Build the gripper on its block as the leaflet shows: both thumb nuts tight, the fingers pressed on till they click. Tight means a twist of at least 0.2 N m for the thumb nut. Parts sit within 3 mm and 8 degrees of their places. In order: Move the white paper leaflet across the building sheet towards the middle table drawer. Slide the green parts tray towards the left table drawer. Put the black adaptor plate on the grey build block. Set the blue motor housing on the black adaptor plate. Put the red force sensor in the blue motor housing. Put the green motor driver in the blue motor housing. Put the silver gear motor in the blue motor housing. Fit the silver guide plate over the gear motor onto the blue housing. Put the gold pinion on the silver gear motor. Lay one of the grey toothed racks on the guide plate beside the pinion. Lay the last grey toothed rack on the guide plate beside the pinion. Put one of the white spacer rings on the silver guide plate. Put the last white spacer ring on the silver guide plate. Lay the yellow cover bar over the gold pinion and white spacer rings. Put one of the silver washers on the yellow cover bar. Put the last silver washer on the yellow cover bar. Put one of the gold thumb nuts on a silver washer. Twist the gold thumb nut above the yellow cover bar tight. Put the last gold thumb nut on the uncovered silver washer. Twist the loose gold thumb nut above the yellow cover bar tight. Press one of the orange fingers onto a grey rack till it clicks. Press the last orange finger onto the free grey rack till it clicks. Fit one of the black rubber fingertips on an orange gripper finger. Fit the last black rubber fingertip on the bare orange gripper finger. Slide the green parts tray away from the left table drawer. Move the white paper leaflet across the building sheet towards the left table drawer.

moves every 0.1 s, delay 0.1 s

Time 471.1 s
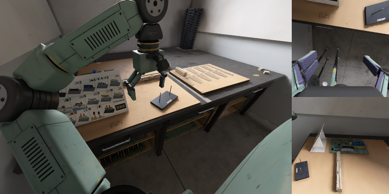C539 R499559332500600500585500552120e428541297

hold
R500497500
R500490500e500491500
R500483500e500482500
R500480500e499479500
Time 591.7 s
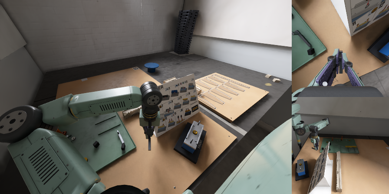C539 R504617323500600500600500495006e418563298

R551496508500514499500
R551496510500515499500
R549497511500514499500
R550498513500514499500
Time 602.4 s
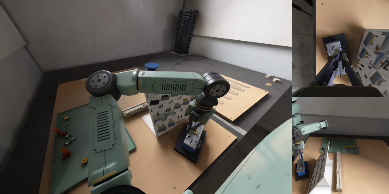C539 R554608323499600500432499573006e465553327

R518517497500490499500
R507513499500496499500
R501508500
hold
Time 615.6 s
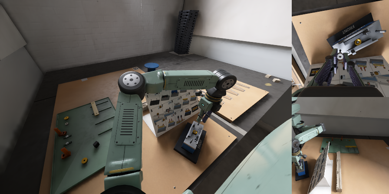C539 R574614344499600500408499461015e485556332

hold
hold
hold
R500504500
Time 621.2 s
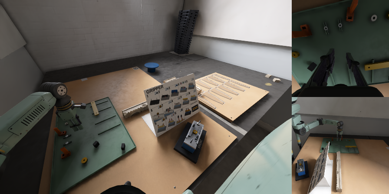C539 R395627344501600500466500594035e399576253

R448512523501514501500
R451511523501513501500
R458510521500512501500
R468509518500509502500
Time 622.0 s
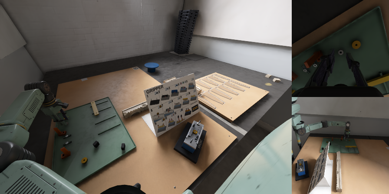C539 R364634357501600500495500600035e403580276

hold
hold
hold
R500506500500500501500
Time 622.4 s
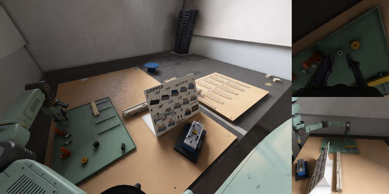C539 R363635357501600500495500600035e404580277

R500512499
R500513499
R500510500
R500507501
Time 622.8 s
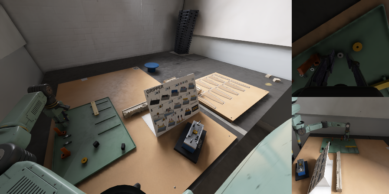C539 R363639357500600500495500600035e403582276

R500505501
R500503500
hold
hold
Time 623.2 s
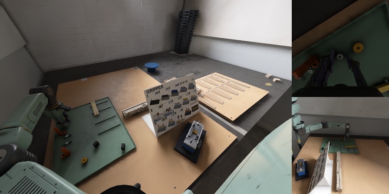C539 R363641357500600500495500600035e403583276

R500500500500500500473
hold
hold
hold
hold
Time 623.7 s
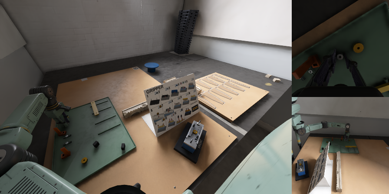C539 R363641357500600500495500600022e403583276

hold
hold
hold
hold
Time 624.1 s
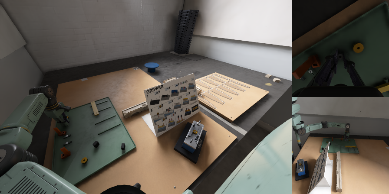C539 R363641357500600500495500600015e403583276

hold
R500490500
R502480500
R511473498
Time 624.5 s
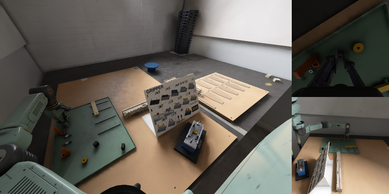C539 R363639357500600500495500600015e403582276

R523473495499501500500
R536479492
R547486490500501499500
R552490488500501499500
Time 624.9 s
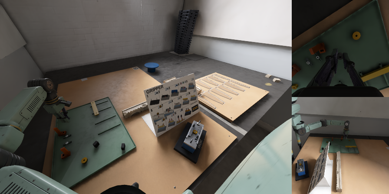C539 R373629355499600500496500600015e402576270

R553491488499502499500
R552491489
R554491489500501499500e498499489
R552492489500501499500
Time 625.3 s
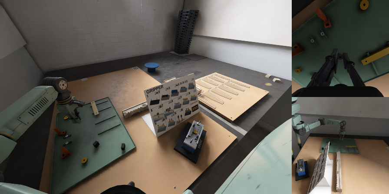C539 R396624350498600500498500600015e400574261

R553492488499502498500
R553492489
R553492489500501499500
R553493489500501499500
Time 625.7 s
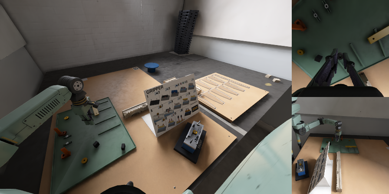C539 R419621345499600500500500600015e400573258

R553493489500502499500
R553493490
R553494489499501499500
R552494489499501499500
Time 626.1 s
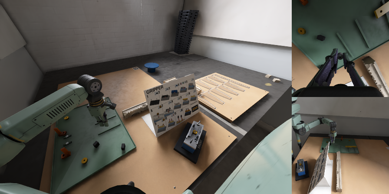C539 R442618340499600501502499600015e401570261

R553494489500502499500
R554494489
R553495490500501499500
R554495489499501499500
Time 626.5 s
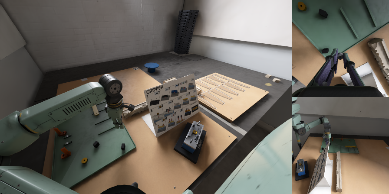C539 R465615335499600500505500600015e404565271

R553495489499502499500
R553496489
R552496489500501499500
R553496489500501499500
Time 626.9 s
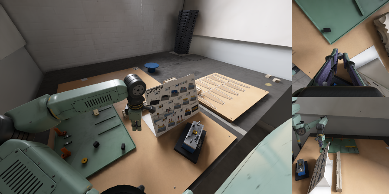C539 R489613331499600500507500600015e412558286

R553497489500502499500
R554497489e535498543
R553497490500501499500e538507545
R553498489500502499500
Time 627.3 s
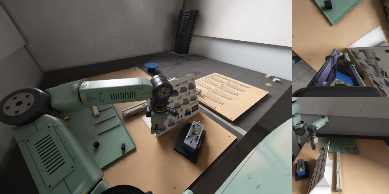C539 R512612326499600500509500600015e425553303

R554498488e547500537
R553497489500501499500e549506535
R551498490500501499500e549502529
R546499490500501499500
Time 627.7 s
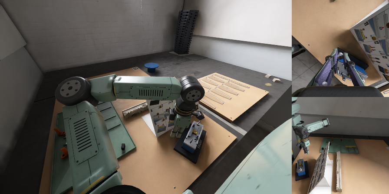C539 R536611321499600500511500599015e446554320

R537500492500501499500
R524503495500501499500
R513505498
R505503499
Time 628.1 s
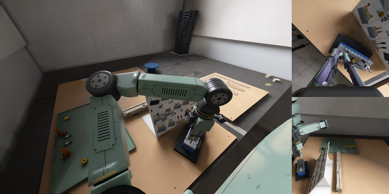C539 R552611317499600500512501599015e463553327

R502501500
hold
hold
hold
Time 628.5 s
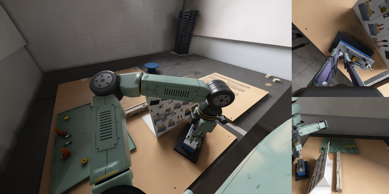C539 R554612317500600500512500599015e464553327

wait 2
R500503499
R501506499501500500500
R501507499
R500505500
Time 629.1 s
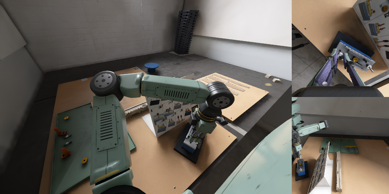C539 R554614317500600501512500599015e464553328

R500504500
R500503500
R500502500
hold
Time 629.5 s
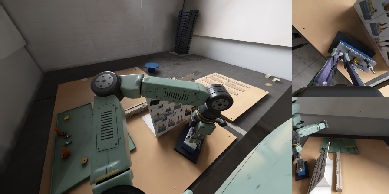C539 R554615317500600501512500599015e464554328

hold
hold
R500504501
R500508501
R500509500
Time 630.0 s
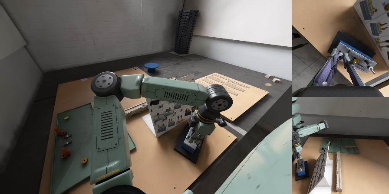C539 R554616317500600501512499599015e464554328

R500507500
R500504500
hold
hold
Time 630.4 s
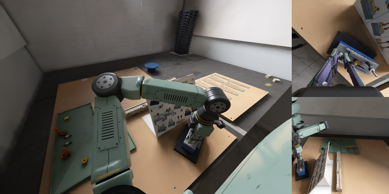C539 R554618317500600501512499599015e464555329

R500503500
R499502501
R499502502
R499502503
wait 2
R500502501
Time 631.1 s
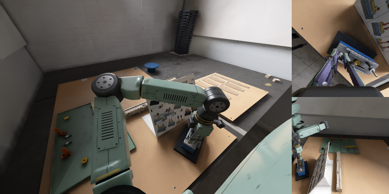C539 R554618317500600500513500599015e464555329

R500502499
R500502498
R500502497
R500501497
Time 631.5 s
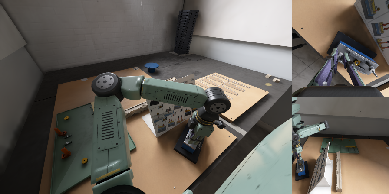C539 R554619317500600501512499599015e464555328

hold
R500500500
R499501501
R499502501
